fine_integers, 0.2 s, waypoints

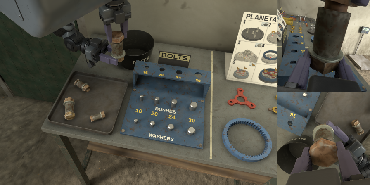R 256 95 291, -1 1 -100, -93 36 1, 45. L 256 96 187, 27 -96 0, -96 -27 0, 44. Base. Camera -185 -409 804, 46 42 -78, 67 -74 1
25621,9480,29137,17710,-25941,-186,4529,25601,9618,18693,14043,-10644,14050,4447,0,0,0

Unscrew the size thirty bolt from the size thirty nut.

25703,9525,29237,23213,-21218,-18,3327,25659,9622,18892,14042,-10707,14009,3456,-22,2,2
